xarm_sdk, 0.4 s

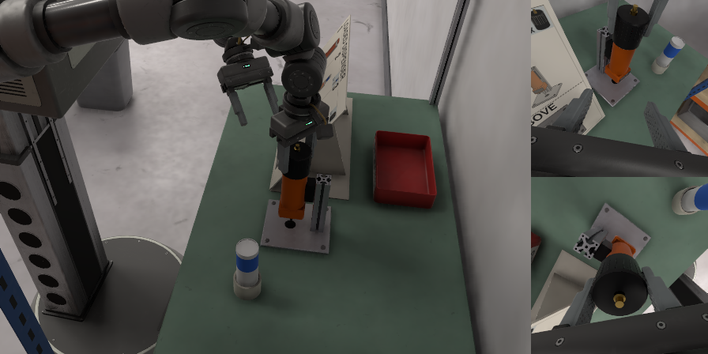R 546 -53 989, 0 0 -100, -62 -78 0, 59. L 444 71 988, 48 -61 -63, -78 -62 0, 70. Base. Camera 628 -846 1704, -13 71 -70, 98 20 2
right.set_servo_cartesian([546.3, -52.7, 988.5, 180.0, 0.2, -38.7])
right.set_gripper_position(457)
left.set_servo_cartesian([444.2, 70.7, 988.1, 179.7, -51.1, -51.3])
left.set_gripper_position(541)
base.move(0.0, 0.0, 0.0)

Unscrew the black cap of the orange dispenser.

right.set_servo_cartesian([545.7, -53.2, 988.4, 180.0, 0.2, -24.5])
right.set_gripper_position(381)
left.set_servo_cartesian([444.1, 70.5, 988.1, 179.7, -51.1, -51.3])
base.move(0.2, 0.0, 0.0)
